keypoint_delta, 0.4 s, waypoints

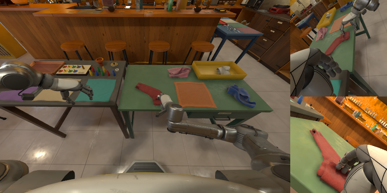R 116 585 417, -4 95 32, -12 -32 94, 72, tips 11 7 134, 25 95 135, 6 95 135, -11 96 132. L -341 412 319, -1 100 0, -86 0 -50, 71, tips 12 -8 134, 25 -94 136, 6 -95 135, -12 -95 131. Base. Head 0 50. Camera 1415, 0 77 64, 100 0 0

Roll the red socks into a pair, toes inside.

R499505496502505493499494515t499494500i500506500m500507500r500506500 L500500500496500498503500503t500500500i500500500m500500500r500500500 B500500500
